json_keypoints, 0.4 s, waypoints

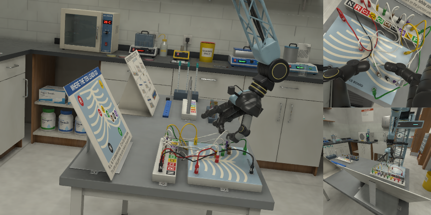R 483 -125 900, 50 4 -86, 22 -97 9, 32, tips 0 -29 158, 30 125 157, 0 27 160, -30 125 157. Camera 908 1137 1298, -15 -96 -24, -99 13 9
{"arm": {"points": [422.2, -129.8, 1003.5, 476.9, -99.6, 897.7, 488.6, -150.6, 902.2], "thumb": [0.0, -28.8, 157.5], "index": [30.3, 124.8, 156.9], "middle": [0.0, 27.0, 159.8], "ring": [-30.3, 124.7, 157.0]}}

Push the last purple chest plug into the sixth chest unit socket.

{"arm": {"points": [422.3, -129.9, 1026.3, 477.9, -104.0, 920.9, 487.6, -146.3, 924.7], "thumb": [0.0, -24.8, 157.6], "index": [30.3, 124.8, 157.2], "middle": [0.0, 22.0, 159.8], "ring": [-30.3, 124.6, 157.1]}}
